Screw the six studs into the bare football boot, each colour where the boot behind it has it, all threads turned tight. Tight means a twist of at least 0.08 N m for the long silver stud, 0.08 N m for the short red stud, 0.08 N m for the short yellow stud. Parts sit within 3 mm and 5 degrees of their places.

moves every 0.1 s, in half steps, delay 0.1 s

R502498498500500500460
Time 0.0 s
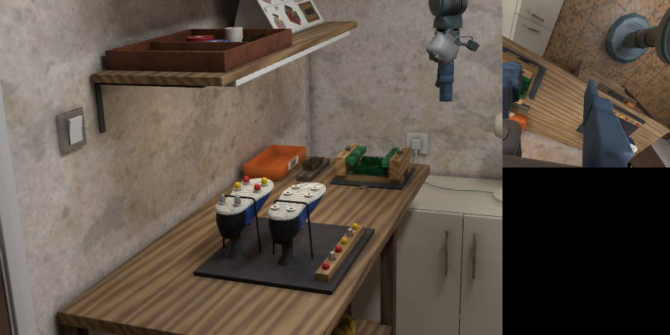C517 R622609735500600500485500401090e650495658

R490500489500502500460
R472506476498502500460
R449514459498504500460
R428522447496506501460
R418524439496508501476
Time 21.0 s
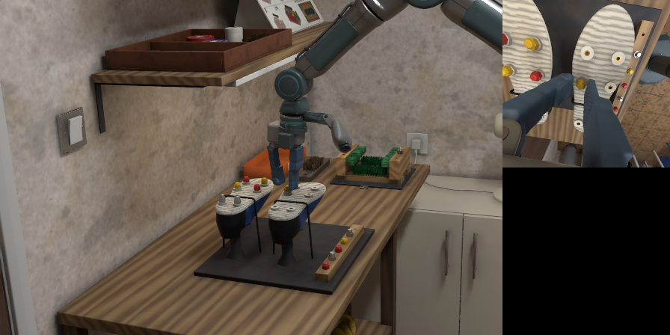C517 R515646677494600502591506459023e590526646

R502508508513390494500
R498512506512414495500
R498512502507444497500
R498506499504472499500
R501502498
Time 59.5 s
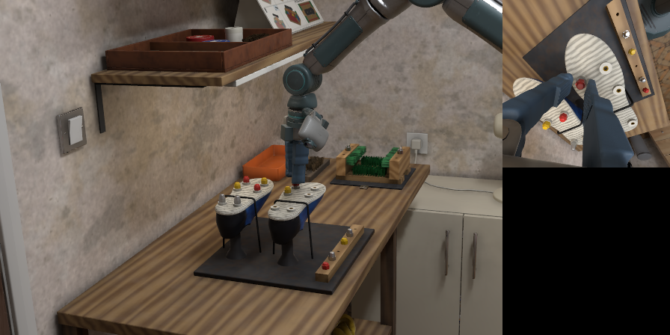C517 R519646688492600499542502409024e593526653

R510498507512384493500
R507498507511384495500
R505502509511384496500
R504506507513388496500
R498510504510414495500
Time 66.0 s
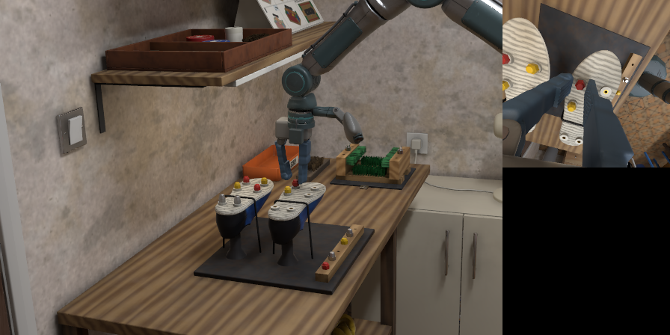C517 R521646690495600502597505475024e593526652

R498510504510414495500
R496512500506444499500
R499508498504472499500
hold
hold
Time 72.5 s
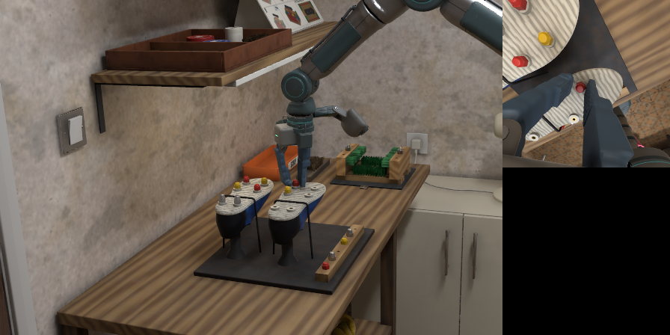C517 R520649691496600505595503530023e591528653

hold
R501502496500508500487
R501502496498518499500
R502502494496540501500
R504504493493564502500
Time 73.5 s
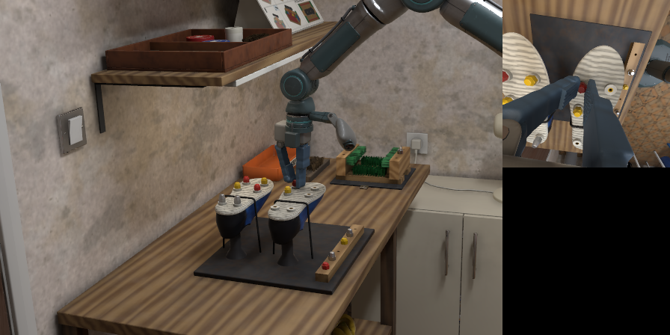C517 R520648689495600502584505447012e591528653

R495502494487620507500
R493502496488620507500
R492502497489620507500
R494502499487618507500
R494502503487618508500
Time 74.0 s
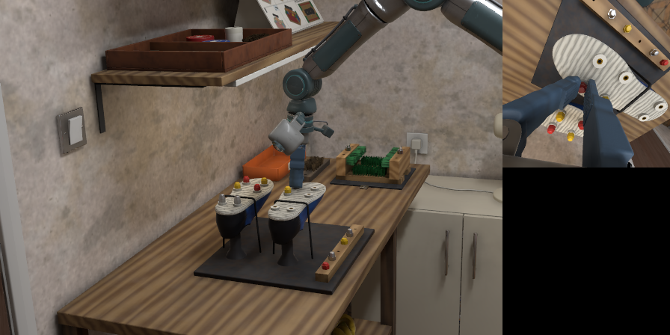C517 R518648688490600499489498401012e592528653

R495502504488620507500
R496502505487620506500
R498502509489620507500
R500502509488620505500
R502504509488618508500
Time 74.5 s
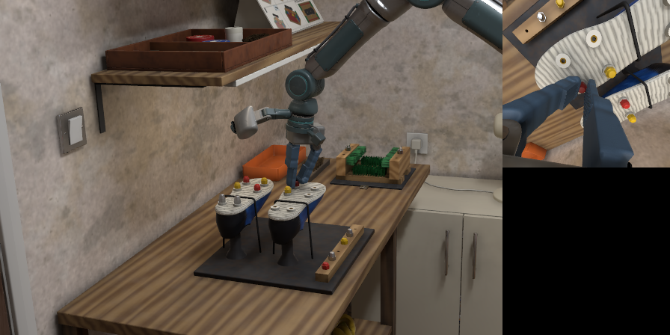C517 R516648690485599503404486477011e593527653

R504504510490618508500
R506504509489620507500
R509504509489620505500
R511504507488620504500
R513504506489620504500
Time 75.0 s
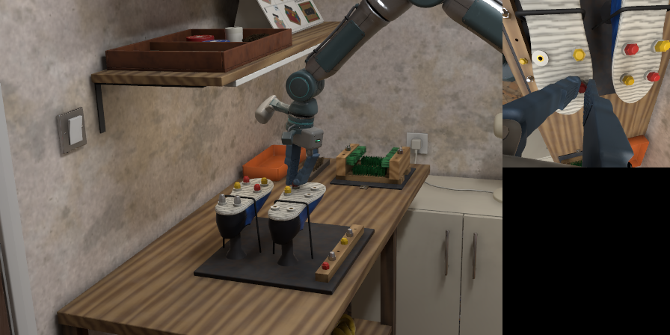C517 R517648692486599509438484577011e593526652

R514506503489618504500
R514506501489610503500
R512506501492570502500
R508504499498526500500
R508504500500506498500
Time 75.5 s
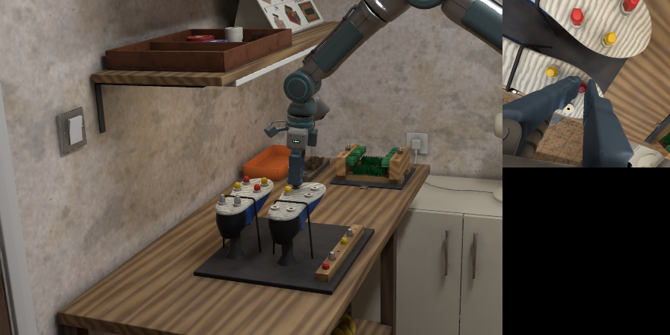C517 R518648692490599510517492598011e592527652

hold
hold
R506502500500500500512
R504500501500498500500
R503496503501486498500
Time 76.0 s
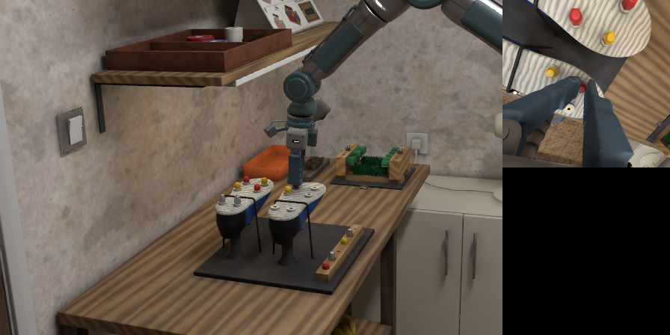C517 R518648692490599510519492598015e592527652

R499488504503466497500
R496484501507430496500
R494484497510400497500
R492488492510386496500
R492494490511384496500
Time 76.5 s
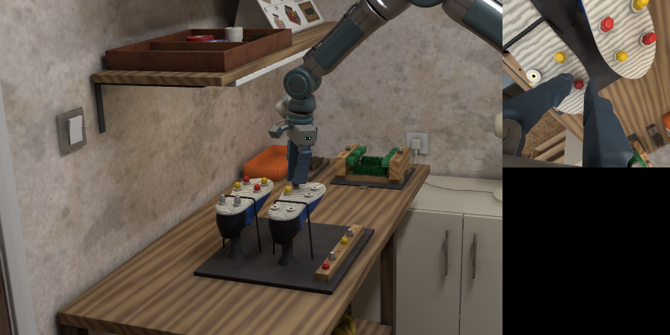C517 R517646693488599509459486590023e593526652

R493496490512384497500
R496498489511384498500
R500502487510384496500
R502508487509390495500
R504512491508414498500
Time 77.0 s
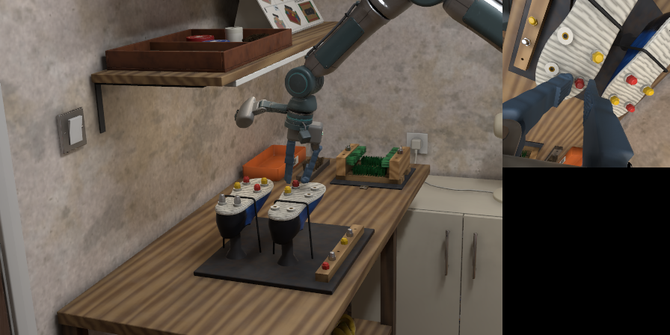C517 R515646691484599505401484503023e593525652

R508512493506444500500
R508506497502472500500
hold
hold
hold
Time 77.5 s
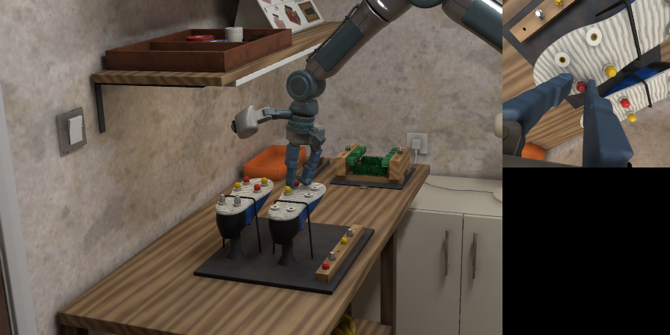C517 R516648690483599502407485466023e593526653

R502502498500500498485
hold
hold
R502502498500502500500
hold
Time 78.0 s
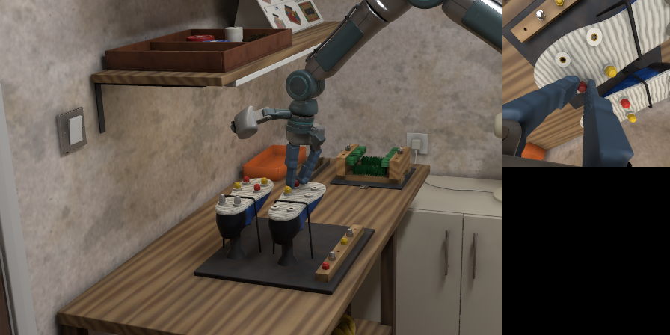C517 R516648690484599502407486466013e593527653

hold
R502502498500504500495
R502504498500510500500
R502504500498528502504
R502506500495552503500
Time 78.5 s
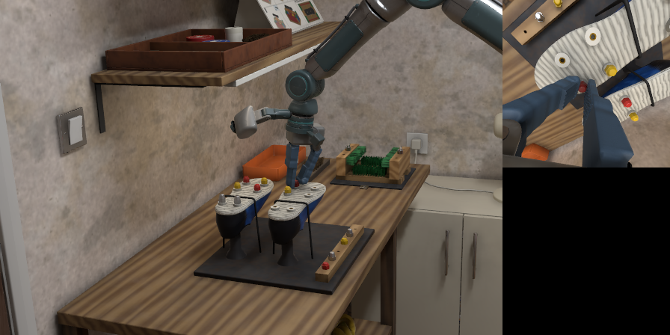C517 R516648690485599502405486472012e593527653

R502506502493568505500
R502508502492576504500
R503508504492580503500
R503510503493580504500
R504510503493580503500
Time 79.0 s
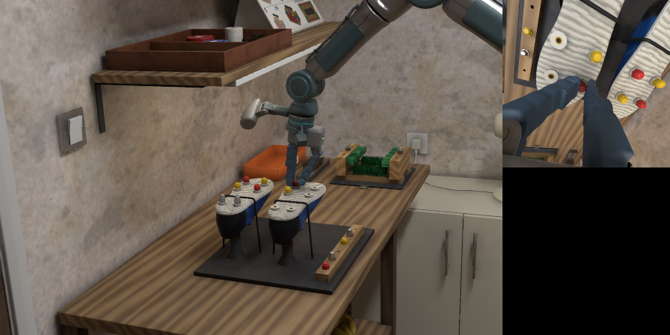C517 R516648691485599506408483536012e592527653

R504510502492582503500
R504510502493580504500
R504510501495574503500
R504510500494564501500
R504512500495556502500
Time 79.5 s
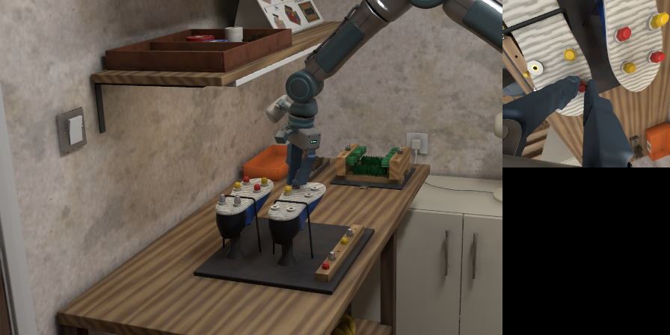C517 R517648692487599509454486588012e592527652

R503512499497540501500
R500512498500520500500
hold
hold
R498508500502504500511
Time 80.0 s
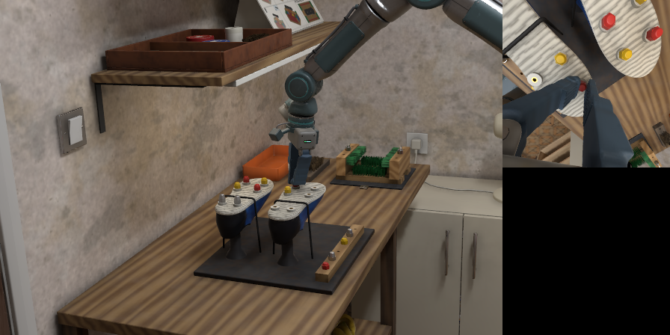C517 R518648692488599509475488596012e592527652

R498504502
R498502502
hold
hold
hold
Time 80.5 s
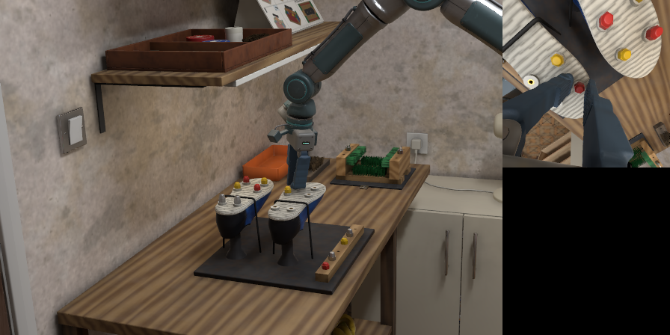C517 R517649693489599510476488596023e592527652

hold
hold
R502498498
hold
hold
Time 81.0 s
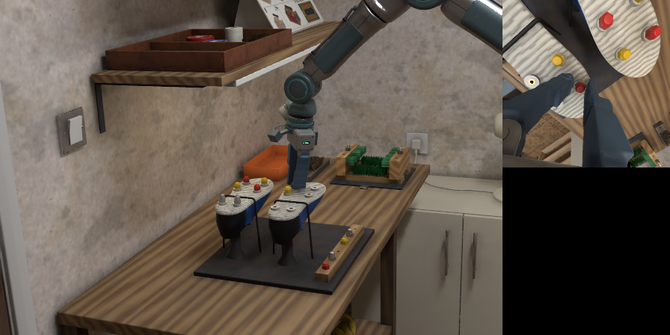C517 R517649693489599510476487596023e592527652

R502484498500496500500
R507468497500486500500
R522452490504450499500
R541448480507412497500
R561462470508392496500
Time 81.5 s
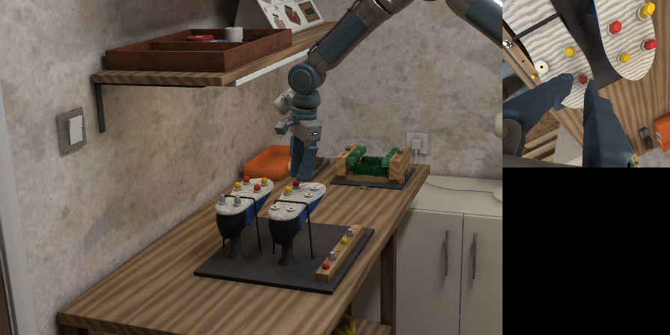C517 R520642692487599509451486586023e595522651

R576482462509388496500
R582494460510388495500
R583498460509390496500
R575518463508390494500
R566540468509390494500
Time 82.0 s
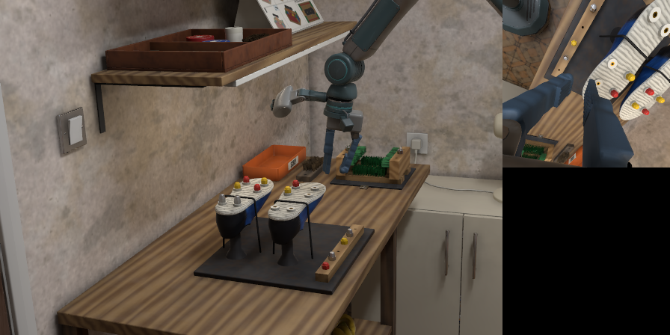C517 R541639682484599503401484499023e608509647

R544566477508388496500
R522582484507390495500
R511590490509398495500
R508588493508410496500
R506572495504446499500
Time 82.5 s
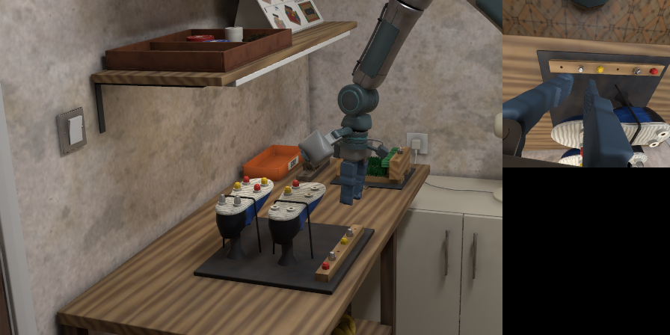C517 R549660678489599499448493415023e603515651

R502550496500482500500
R502524499
hold
hold
R503496496
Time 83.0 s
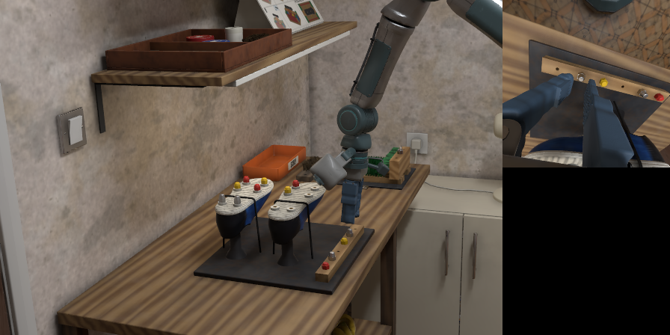C517 R549670678489599497462494408023e597523655

R501502497
R496518500
R490534503
R492538502
R498532501
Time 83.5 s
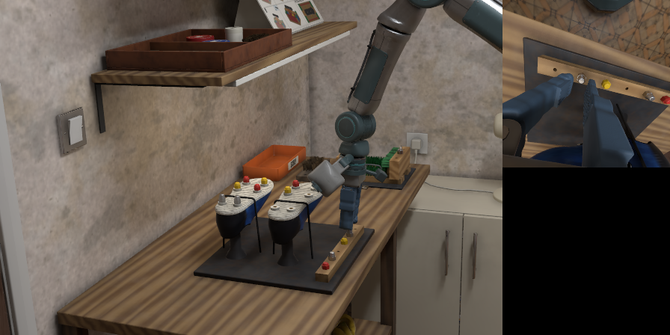C517 R548675678490599497462493408023e594527656

R503520501
R503512501
R502506499
R501504497
hold
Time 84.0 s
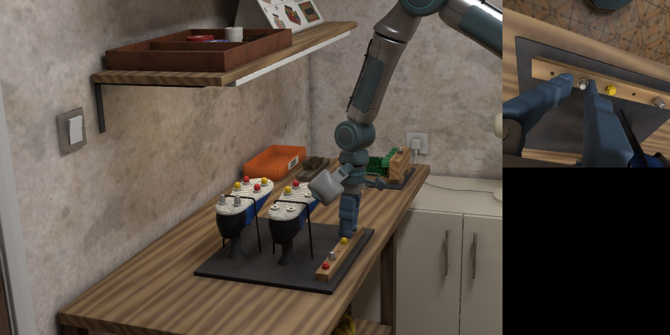C517 R548679679489599497462493408023e592531658

hold
R501504497501500502487
hold
hold
hold
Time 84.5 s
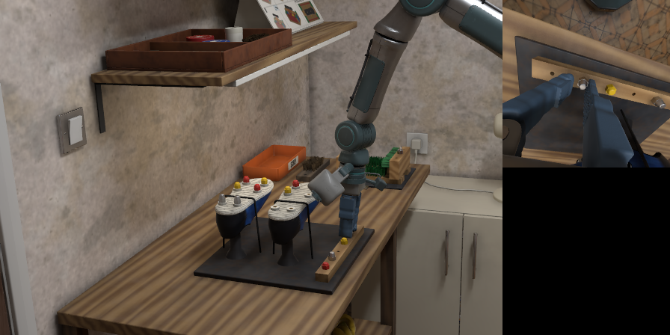C517 R548679679489599497462493408015e592531658

hold
hold
R501498497500500500497
R501488497500500500497
R501460497
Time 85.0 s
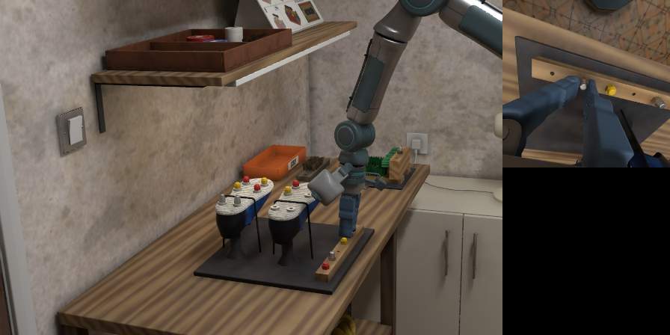C517 R548679679490599497462493408013e592531658

R504422498
R504400498
R501396497
R493398495
R486402489
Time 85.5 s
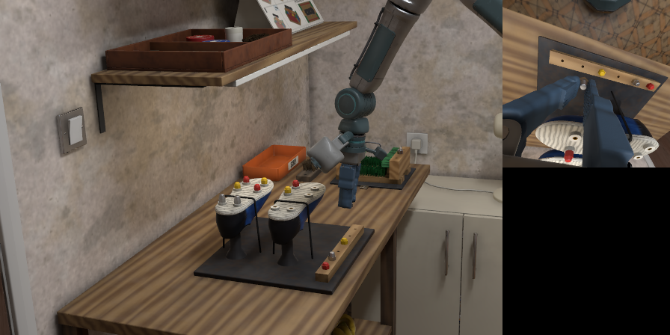C517 R547657678489599498462493408013e601517653

R467416478
R440440465502500499500
R422466454
R413482449
R413490448
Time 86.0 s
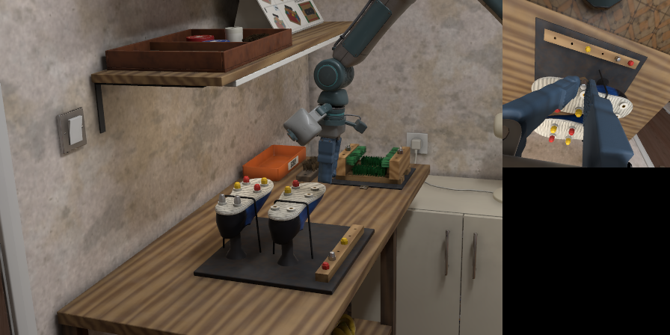C517 R533641670490599498462495408013e604511644

R416494449
R416498449
R414502450
R422506453
R437508461
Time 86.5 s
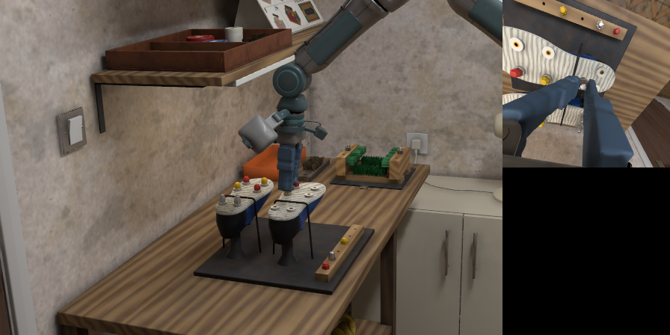C517 R509641657490599498462495408013e591520637

R461504474
R484500490
hold
hold
hold
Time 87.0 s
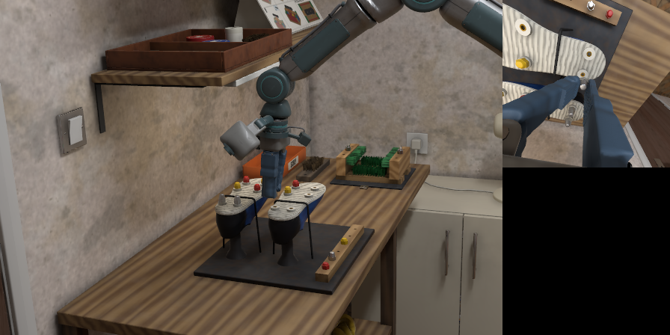C517 R501642652490599498462494408013e586526634

hold
R503498501
hold
hold
hold
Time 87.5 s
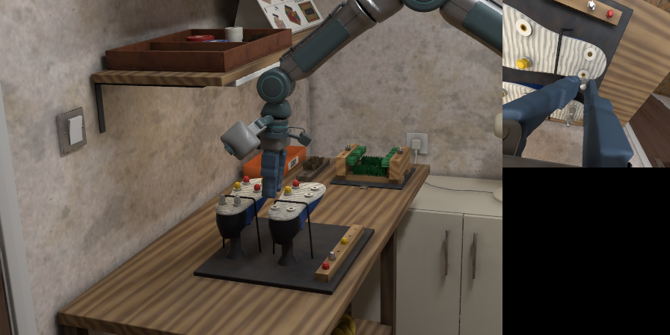C517 R501642653489599498462494408013e586526634

R502508499495500503500
R504518498491500504500
R504520500
R502512499
R502508499
